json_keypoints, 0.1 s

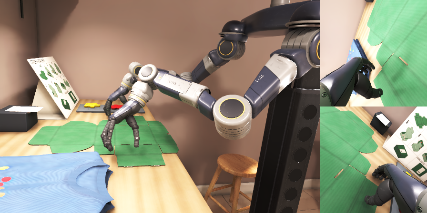R 578 -316 25, -14 0 -99, 99 -1 -14, 65, tips 15 7 124, 21 87 126, 4 87 125, -12 87 122, -27 89 109. L 573 97 42, -12 43 -90, -99 2 14, 64, tips 15 -8 125, 21 -87 126, 4 -87 125, -12 -87 122, -27 -89 109. Base. Camera 618 763 331, -22 -95 -23, -98 21 7
{"right": {"points": [594.8, -316.7, 143.6, 535.6, -316.0, 31.0, 619.6, -316.6, 18.8], "thumb": [15.0, 6.8, 124.4], "index": [21.0, 86.6, 125.7], "middle": [4.1, 86.8, 125.4], "ring": [-12.4, 87.1, 121.7], "little": [-27.3, 88.9, 109.2]}, "left": {"points": [587.2, 45.4, 149.9, 531.6, 97.8, 48.3, 614.7, 96.2, 36.6], "thumb": [15.2, -7.7, 124.8], "index": [21.0, -86.5, 125.7], "middle": [4.1, -86.7, 125.4], "ring": [-12.4, -87.0, 121.6], "little": [-27.3, -88.9, 109.2]}, "base": [0.0, 0.0, 0.000]}

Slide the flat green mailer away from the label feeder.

{"right": {"points": [595.3, -316.7, 133.8, 536.5, -316.2, 21.0, 620.2, -316.6, 9.1], "thumb": [14.6, 7.4, 124.7], "index": [21.0, 86.5, 125.8], "middle": [4.0, 85.8, 125.4], "ring": [-12.5, 86.7, 121.7], "little": [-27.0, 89.5, 108.9]}, "left": {"points": [592.5, 29.7, 128.3, 537.1, 94.6, 34.0, 620.3, 93.9, 22.2], "thumb": [15.2, -7.4, 125.0], "index": [20.9, -87.1, 125.7], "middle": [4.1, -85.7, 125.4], "ring": [-12.4, -86.9, 121.6], "little": [-27.0, -89.5, 108.8]}, "base": [0.0, 0.1, 0.000]}
